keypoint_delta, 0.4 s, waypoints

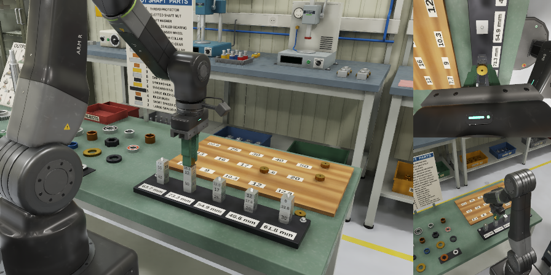R -33 373 803, 0 100 0, -42 0 -91, 23. Base. Camera 468, 1 37 93, 100 -2 0

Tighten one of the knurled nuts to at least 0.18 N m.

R499499500502501465499501535 B500500500
